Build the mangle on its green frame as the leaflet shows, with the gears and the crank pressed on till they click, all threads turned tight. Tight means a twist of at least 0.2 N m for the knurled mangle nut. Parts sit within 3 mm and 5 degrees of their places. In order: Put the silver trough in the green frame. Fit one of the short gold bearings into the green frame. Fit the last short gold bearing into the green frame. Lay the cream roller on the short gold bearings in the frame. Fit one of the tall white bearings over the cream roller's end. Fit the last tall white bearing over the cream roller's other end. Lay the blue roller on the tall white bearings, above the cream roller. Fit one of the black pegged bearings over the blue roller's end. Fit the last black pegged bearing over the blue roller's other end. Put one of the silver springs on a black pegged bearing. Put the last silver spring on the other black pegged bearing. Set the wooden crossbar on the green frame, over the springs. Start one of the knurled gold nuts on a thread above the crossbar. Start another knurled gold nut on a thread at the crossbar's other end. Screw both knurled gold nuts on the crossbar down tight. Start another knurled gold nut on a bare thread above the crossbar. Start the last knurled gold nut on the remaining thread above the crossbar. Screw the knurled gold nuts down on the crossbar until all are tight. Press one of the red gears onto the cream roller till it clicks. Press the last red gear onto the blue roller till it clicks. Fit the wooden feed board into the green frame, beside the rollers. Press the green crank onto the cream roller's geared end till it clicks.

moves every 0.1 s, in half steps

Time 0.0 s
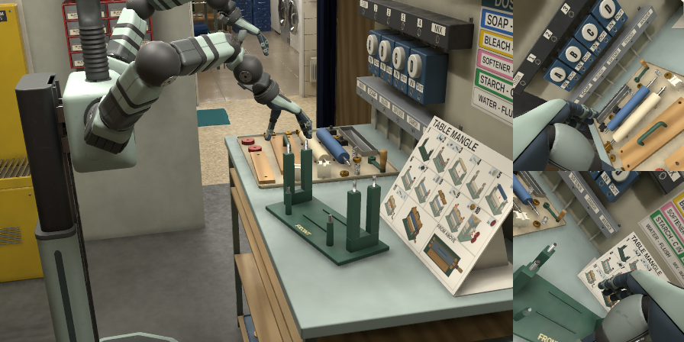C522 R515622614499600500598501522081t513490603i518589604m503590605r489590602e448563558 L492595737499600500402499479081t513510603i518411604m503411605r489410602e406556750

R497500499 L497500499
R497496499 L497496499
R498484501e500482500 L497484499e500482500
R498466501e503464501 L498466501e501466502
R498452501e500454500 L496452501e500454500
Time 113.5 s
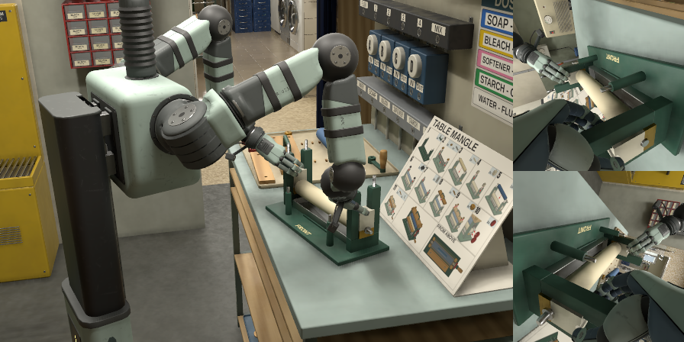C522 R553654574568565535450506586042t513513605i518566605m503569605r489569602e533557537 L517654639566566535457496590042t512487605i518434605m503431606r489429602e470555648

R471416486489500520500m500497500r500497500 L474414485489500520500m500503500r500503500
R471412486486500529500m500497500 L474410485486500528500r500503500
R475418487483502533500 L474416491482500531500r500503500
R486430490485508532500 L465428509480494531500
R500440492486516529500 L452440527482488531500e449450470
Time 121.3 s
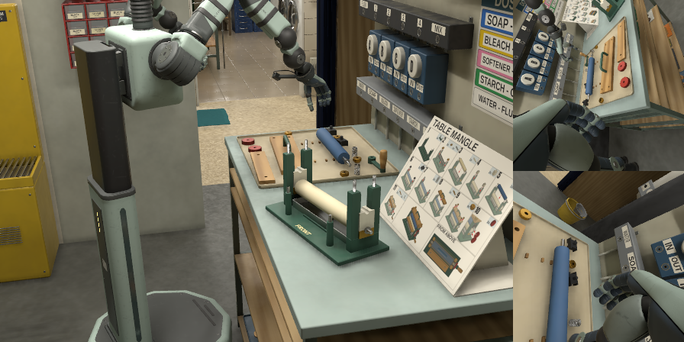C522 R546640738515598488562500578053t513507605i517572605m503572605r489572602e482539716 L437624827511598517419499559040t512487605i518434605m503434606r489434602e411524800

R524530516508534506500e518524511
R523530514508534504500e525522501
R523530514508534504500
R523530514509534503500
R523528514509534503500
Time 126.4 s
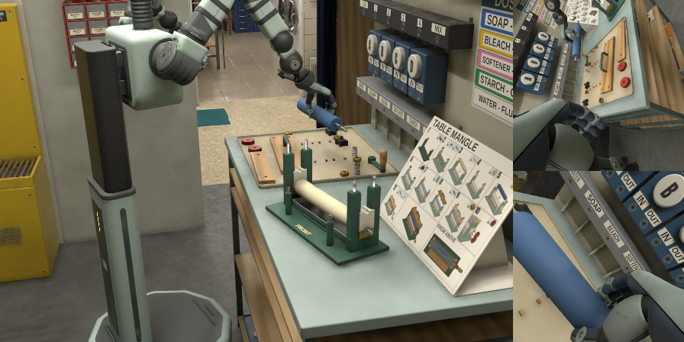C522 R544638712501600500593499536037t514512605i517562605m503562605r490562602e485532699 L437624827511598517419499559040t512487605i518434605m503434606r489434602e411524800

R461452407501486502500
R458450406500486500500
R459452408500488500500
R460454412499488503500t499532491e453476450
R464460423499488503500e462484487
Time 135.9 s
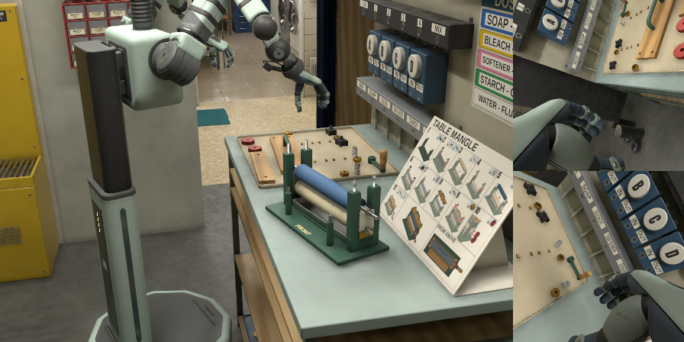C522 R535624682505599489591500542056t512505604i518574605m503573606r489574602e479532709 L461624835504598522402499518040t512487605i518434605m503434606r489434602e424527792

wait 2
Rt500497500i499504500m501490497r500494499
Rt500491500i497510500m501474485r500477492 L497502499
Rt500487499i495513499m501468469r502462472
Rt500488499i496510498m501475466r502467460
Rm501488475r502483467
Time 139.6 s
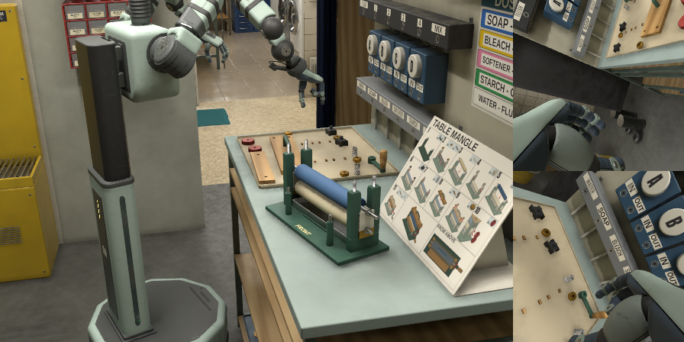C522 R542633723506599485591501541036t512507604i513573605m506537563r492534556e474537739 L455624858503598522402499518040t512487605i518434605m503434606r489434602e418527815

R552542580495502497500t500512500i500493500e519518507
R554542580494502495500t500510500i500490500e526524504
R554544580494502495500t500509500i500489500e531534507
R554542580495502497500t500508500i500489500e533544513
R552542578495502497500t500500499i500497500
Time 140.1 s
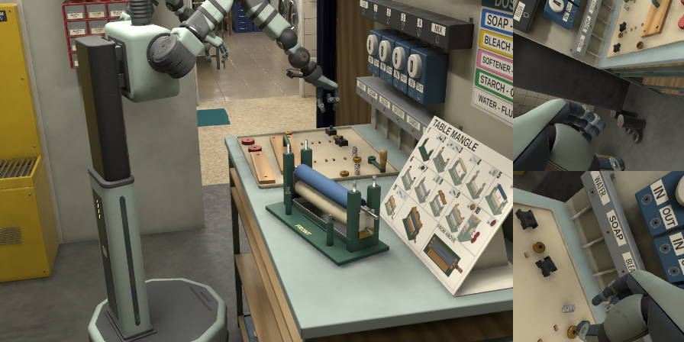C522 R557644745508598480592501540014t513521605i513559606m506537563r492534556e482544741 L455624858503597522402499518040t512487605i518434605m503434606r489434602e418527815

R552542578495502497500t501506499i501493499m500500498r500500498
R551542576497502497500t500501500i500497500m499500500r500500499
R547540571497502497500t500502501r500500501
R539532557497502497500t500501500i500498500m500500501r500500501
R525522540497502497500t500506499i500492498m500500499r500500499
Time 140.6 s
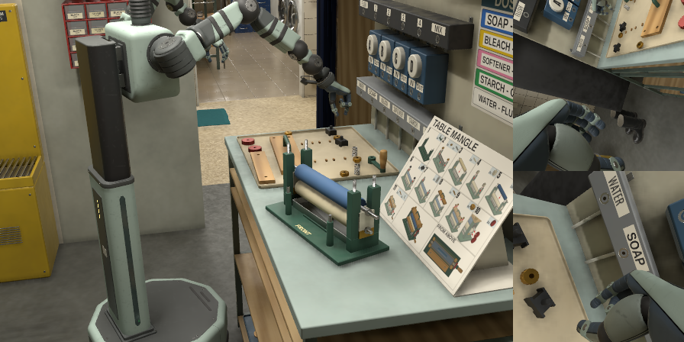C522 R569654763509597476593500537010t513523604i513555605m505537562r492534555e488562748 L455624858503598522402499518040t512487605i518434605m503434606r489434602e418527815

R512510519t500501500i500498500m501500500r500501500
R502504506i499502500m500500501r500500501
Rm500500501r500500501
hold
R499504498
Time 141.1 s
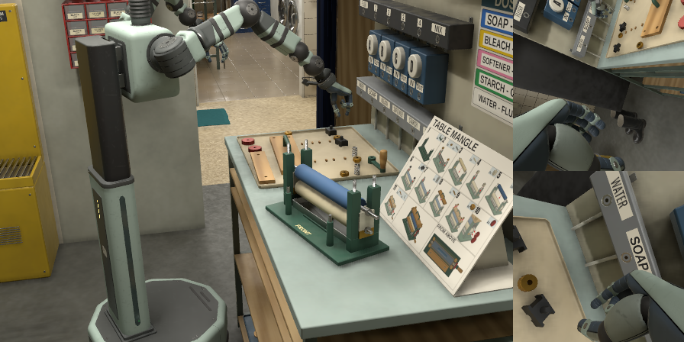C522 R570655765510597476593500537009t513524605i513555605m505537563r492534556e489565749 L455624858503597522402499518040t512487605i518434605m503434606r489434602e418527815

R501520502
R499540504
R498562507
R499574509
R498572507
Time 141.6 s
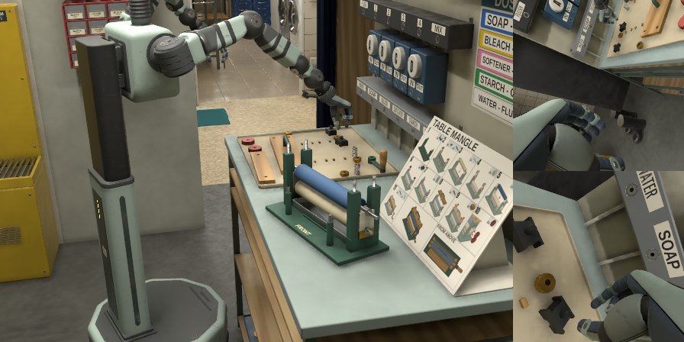C522 R570669767509597476593500537010t513524605i513555605m505537563r492534556e491574750 L455624858503598522402499518040t512487605i518434605m503434606r489434602e418527815

R497560503
R497542499
R497528499
R499514498
hold
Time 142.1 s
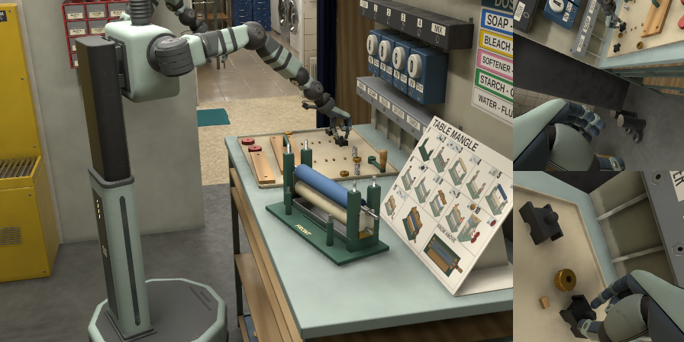C522 R570677767510597476593500537010t513524605i513555605m505537563r492534556e493583750 L455624858503598522402499518040t512487605i518434605m503434606r489434602e418527815

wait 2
Rt500504500i500498500
Rt500506500i501496500
hold
Rt500505500i500496500
Rt500504499i500497499m500500499
Rt501508497i501493498m500500498r500500498
Rt501510496i501491497m500500497
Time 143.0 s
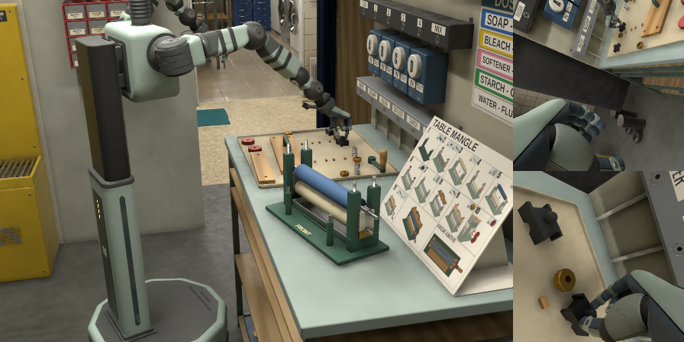C522 R570677767510597476593500537005t512527605i513553605m505537561r492534555e493583750 L455624858503598522402499518040t512487605i518434605m503434606r489434602e418527815

Rr500500497
R497490499m500500497
R497472499r500500498
R497448499i501493498m500500497r500500498
R497424499r500500498
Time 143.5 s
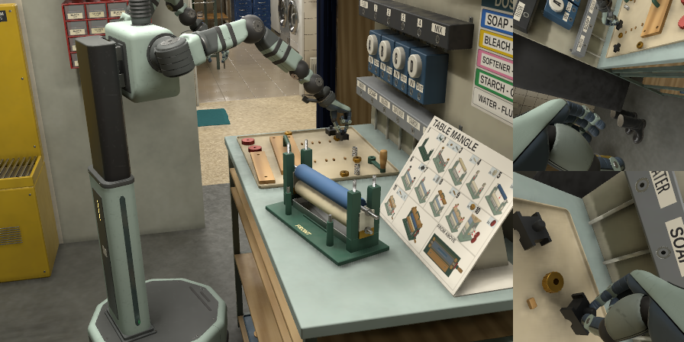C522 R570669767510597476593500537000t513531603i513550605m506537557r492534551e492578750 L455624858503598522402499518040t512487605i518434605m503434606r489434602e418527815

R491412497500492500500m500500497r500500498
R479414492500482500500t501507498r500500498e481414485
R468428485500472500500m500500498r500500498e483418478
R461448483500466500500t501504499i501496499m500500498r500501498e482432476
R459464481500464500500t500502500i500498500m500501499r500501499
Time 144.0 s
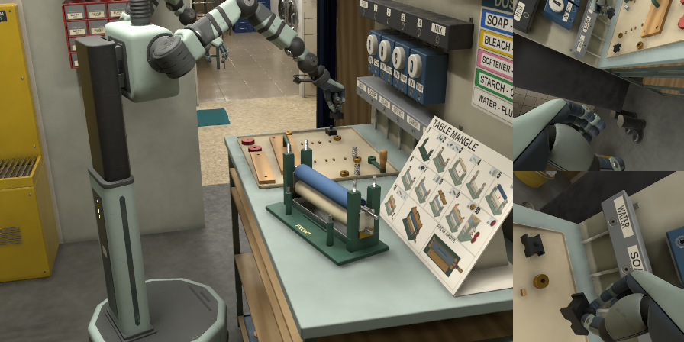C522 R563650764515596479582499557000t513531604i513551605m506537554r492535548e487557747 L455624858503598522402499518040t512487605i518434605m503434606r489434602e418527815

R459470481500462500500m500500501r500501500
R459470481500462500500r500500501
R457470482500462500500t500504499i501496499m500500502r500500502
R458468480500462500500
R458468480501462502500
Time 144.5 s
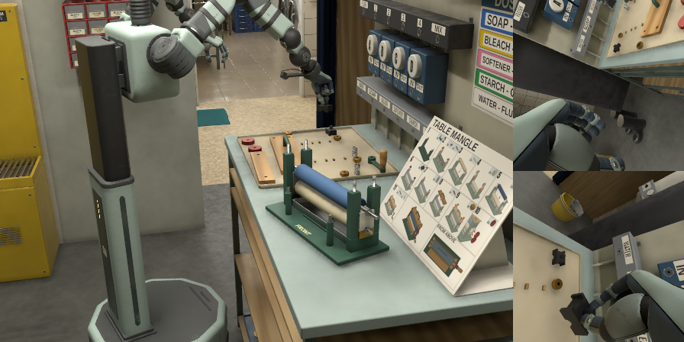C522 R553642759522596485557499582001t513531604i513551605m506537556r492535550e483545740 L455624858503598522402499518040t512487605i518434605m503434606r489434602e418527815

R459468481501462502500i500495498m500500501
R459470481500462500500t500505499i500494498
R459470481498462501500t501506498i501493498m500500499r500500499
R459470481498462501500i501495499
R456470480500462500500i501494498
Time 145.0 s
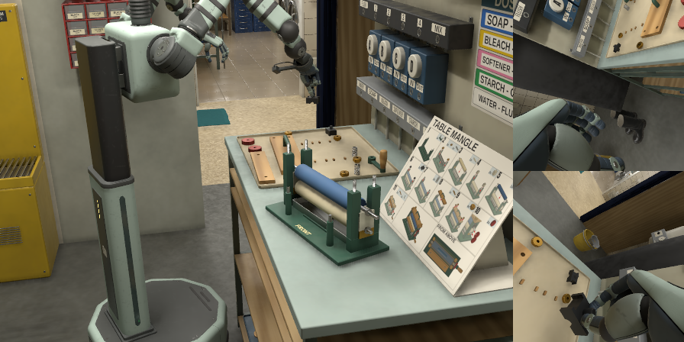C522 R542633755526596493525500597000t513531604i513551605m506537555r492535549e481537731 L455624858503598522402499518040t512487605i518434605m503434606r489434602e418527815

R458470480500462500500t500507498i501493498m500500499r500501499
R459468481501462502500t500503499i501495498
R459470481501464502500i500496499
R459470481500464500500t500505499m500500501r500499501
R461470481500464500500t500504499i500497499e493486483
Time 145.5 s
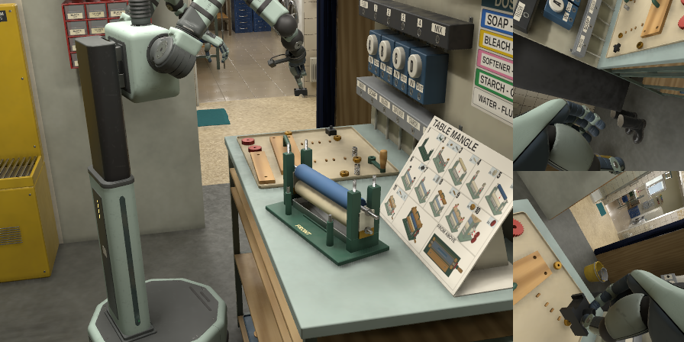C522 R531624751526596503491500600001t513531604i513551605m506537555r492535549e479532723 L455624858503598522402499518040t512487605i518434605m503434606r489434602e418527815

R466474483500468500500e494492494
R473482487500476500500i501496499
R483490493500484500500m500500501r500500501
hold
R497500499
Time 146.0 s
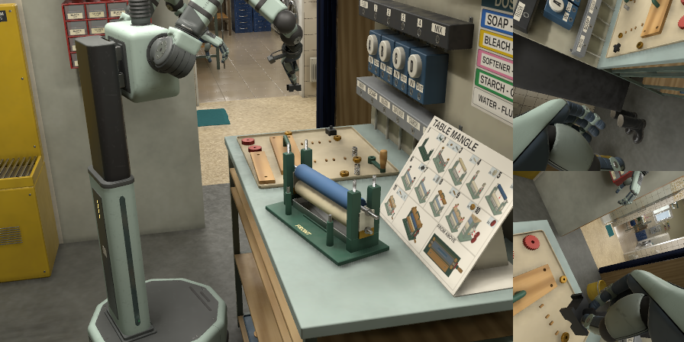C522 R526621749526596507475499597001t513531604i513551605m506537556r492535550e478530721 L455624858503598522402499518040t512487605i518434605m503434606r489434602e418527815

hold
hold
Lt500501500i500499500m500501499
Lt500506501i499493501m500509496r500505499
Lt500514501i497485501m501522483r501521489
Lt500519499i496480499m502527468r502530472
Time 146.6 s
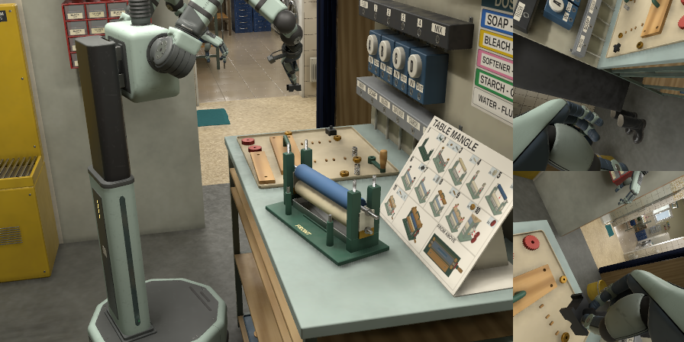C522 R526621749526596507476499597001t513531604i513551605m506537556r492535550e478530721 L455624858503597522402499518047t512497606i516423607m504450595r490448596e418527815

Lt500517497i496484497m502519464r502526461
Lm501508475r501511468
Lr501502481
Lm500500496
Lt500501500r500500497
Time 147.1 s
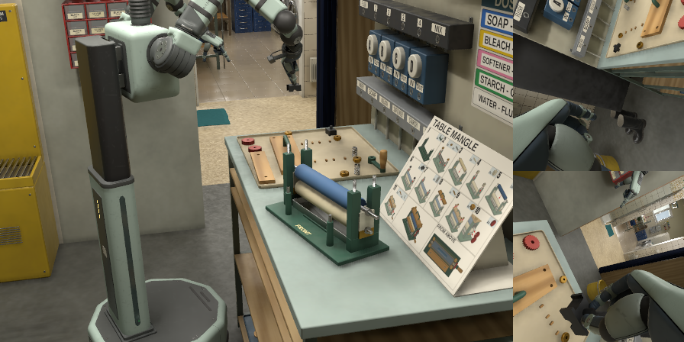C522 R526621749526596507476499597001t513531604i513551605m506537556r492535550e478530721 L455624858503597522402499518061t512510603i513411604m505463563r492466556e418527815

hold
Lr500500499 B500500499
B500497492
B499493480
B499488465
B498484451
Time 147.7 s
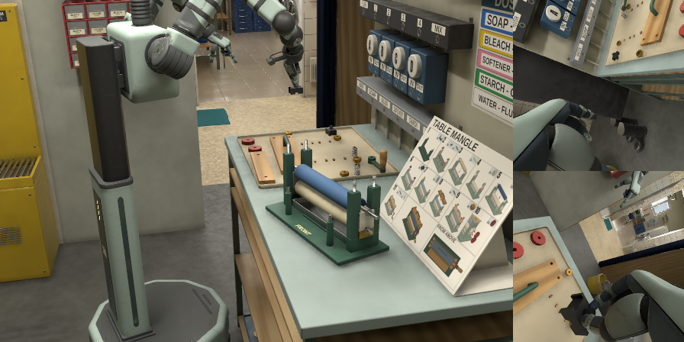C522 R528621736526596505483500599001t513531604i513551605m506537556r492535550e478530714 L465624851505598521403500525061t512511603i513411604m505463563r492466556e423527811

B498480440
B497477432
B497476428
B496476426
B496477428
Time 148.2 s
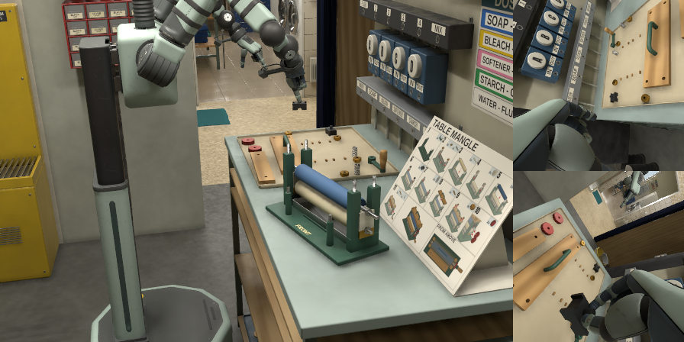C522 R527621690526596498509499600001t513531604i513551605m506537556r492535550e472530683 L495624816510598520413499549061t512511603i513411604m505463563r492466556e444527790

B497478433
B498481442
B498484453
Rt501503499 B499488466
B499493480
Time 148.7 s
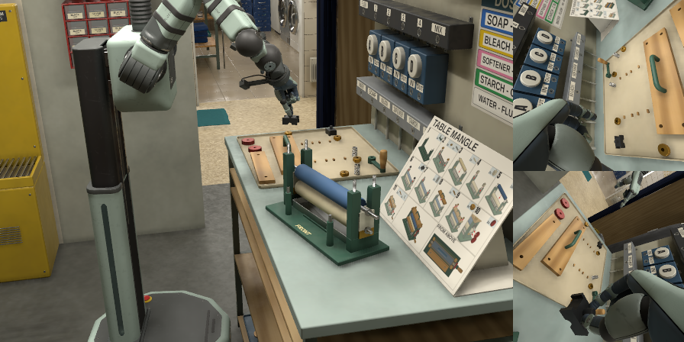C522 R519621658526596494526499596001t513531604i514551605m506537556r492535550e463530660 L510624789514597518423499564061t512511603i513411604m505463563r492466556e456527770

hold
hold
hold
hold
hold
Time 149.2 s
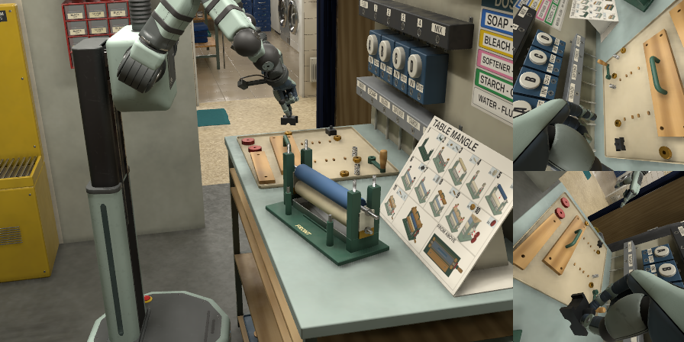C522 R518621658526596493527499596001t513530604i514551605m506537556r492535550e462530658 L510624789514598517423499564061t512511603i513411604m505463563r492466556e457527769

hold
hold
hold
hold
hold
hold
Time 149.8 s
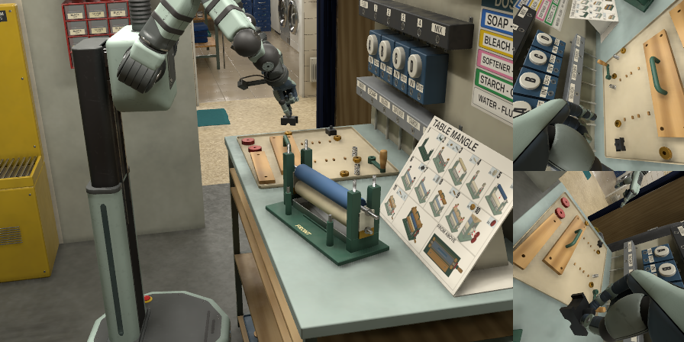C522 R518621658526596493527499596001t513530604i514551605m506537556r492535550e462530658 L510624788514598517423499564061t512511603i513411604m505463563r492466556e457527769

L513510502500492500500t500494502i500506502
L531520507500482500500t500490502i500510502
L551532509499474498500t500487501i500512501
L562540510501468497500t500488500i500512500
L568542510501464497500t500491500i500510500
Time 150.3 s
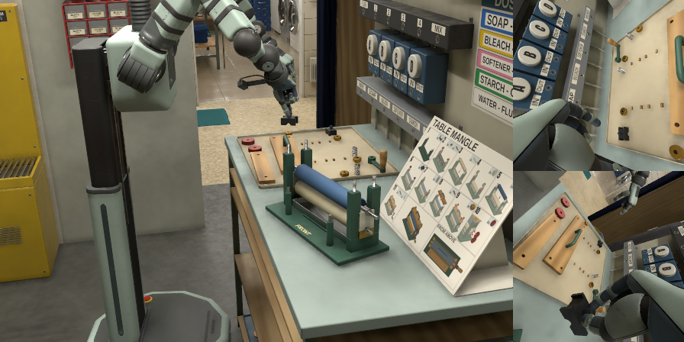C522 R518621658526596493527500596001t513530604i514551605m506537556r492535550e462530658 L522631791510597521411499546039t512496605i513426605m505463563r492466556e464532767

L569542512501462497500t500491500i500510500
L569542512501462497500t500490500i500511500
L569542512502464499500t500490500i500511500
L571542514502464499500t500491500i500511500
L571542514501462497500t500491500i500506500
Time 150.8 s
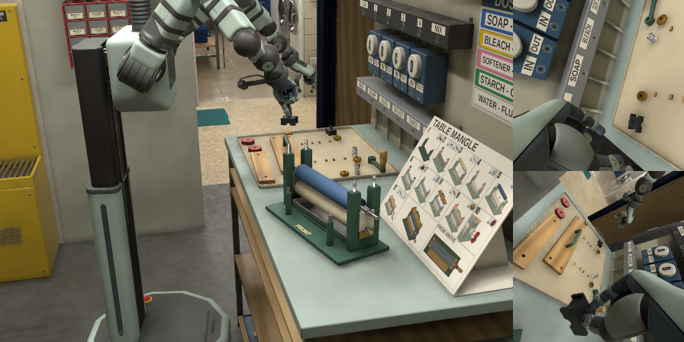C522 R518621658526596493527499596001t513530604i514551605m506537556r492535550e462530658 L541642795502597524401499514018t513483605i513442606m505463562r492466556e475545761

L569542514501462497500t500500499
L569544514502462499500t501495499i501507499m500500499r500500499
L567542515502464499500t500499500i500502500m500501500r499500500
L563540514502466499500t500496500m500501500r500500501
L550532512501472497500i500502500m500500501r500500501
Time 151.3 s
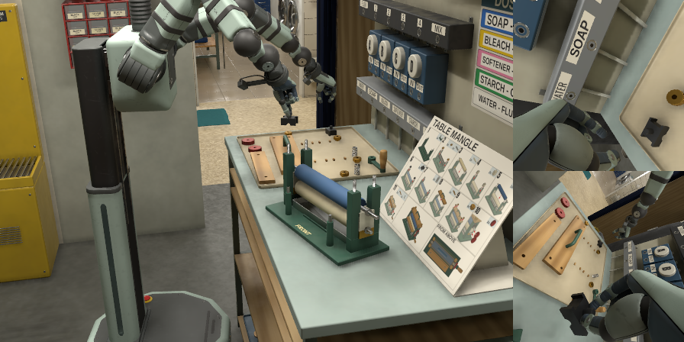C522 R518621658526596493527499596001t513530604i514551605m506537556r492535550e462530658 L559653798494597525402499481011t513478604i513446606m505464562r491466556e485561761

L534522508499480498500i500499500
L516510505500490500500
hold
hold
hold
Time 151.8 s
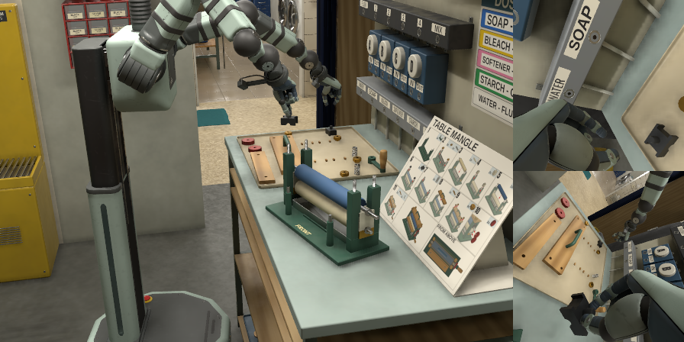C522 R518621658526596493527499596001t513530604i514551605m506537556r492535550e462530658 L563655799493597525403499474010t513477604i513445605m505463563r492466556e487567762

L499520496
L500544492
L500566487502498499500
L500576487
L500572492
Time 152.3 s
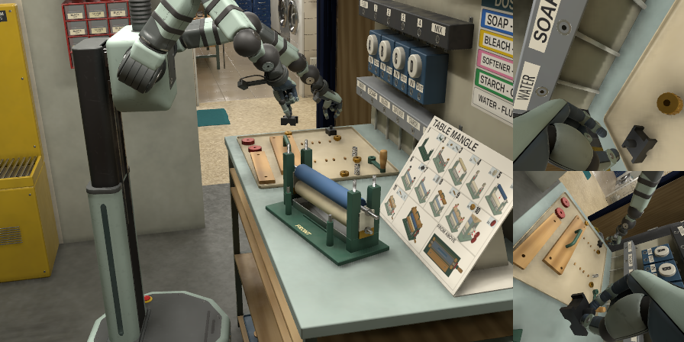C522 R518621658526596493527499596001t513530604i514551605m506537556r492535550e462530658 L563669797493596525404500473010t513477604i513445605m505463563r492466556e489577761

L497558499
L498542501
L498530501
L497514499
hold
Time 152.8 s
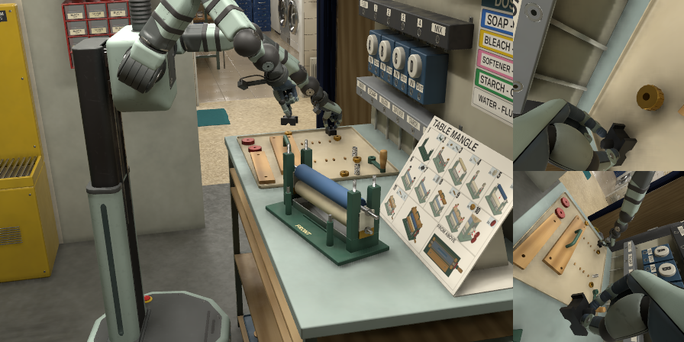C522 R518621658526596493527499596001t513530604i514551605m506537556r492535550e462530658 L563677796493596525404500473010t513477604i513445605m505463563r492466556e490585763

L497500499
hold
hold
L499500503498500501500
hold
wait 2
